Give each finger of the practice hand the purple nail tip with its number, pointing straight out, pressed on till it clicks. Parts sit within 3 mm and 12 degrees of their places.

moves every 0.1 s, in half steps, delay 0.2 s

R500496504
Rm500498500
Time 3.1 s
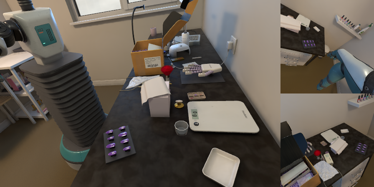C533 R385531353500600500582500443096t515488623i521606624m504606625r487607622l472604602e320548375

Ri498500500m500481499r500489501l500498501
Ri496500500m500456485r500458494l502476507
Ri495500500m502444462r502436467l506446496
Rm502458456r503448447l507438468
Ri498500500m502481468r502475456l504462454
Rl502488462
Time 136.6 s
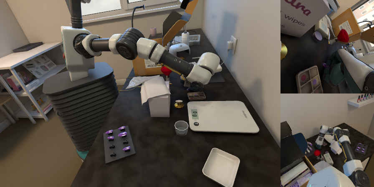C533 R549611420522595522442495581003t518533606i518559608m506544571r490540563l479539557e484538408

R494492501i501492496m500500497r500501497l500500498
Rm500500497l500500498
R494492503m500500497r500501497l500501498
Rm500500497r500501498l500501498
hold
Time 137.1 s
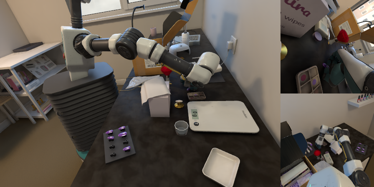C533 R549610420522595522442495581003t518534606i518558608m506544566r490541559l479540554e484538408

R496496500
Rm500501499r500501499l500501499
hold
hold
R494488503
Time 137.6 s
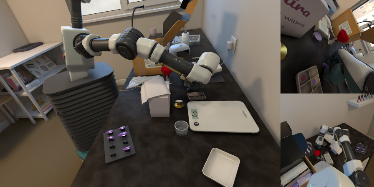C533 R549610420522595522442495581003t518534606i518558609m506544563r490542557l478541552e484538408

R492478503
R492466505
R491456507
R490448515498506502500
R491442525498514504500
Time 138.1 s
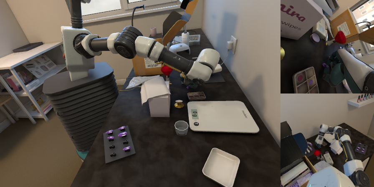C533 R549605420522595522442495581003t518534606i518558609m506545563r490542556l478542551e482535406

R492442539497526508500
R494446551495536513500
R495456563496544515500
R497466569496550517500
R500478572494554517500
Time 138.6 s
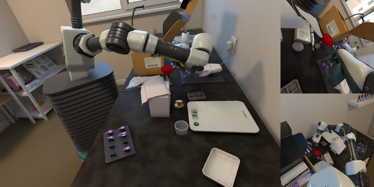C533 R548593430519597514463494593003t518534606i518558609m506545563r490542556l478542551e475529400

R504486574494554517500
R506496570496548515500
R505504560497538510500
R503508546499526506500
R504508534498516504500
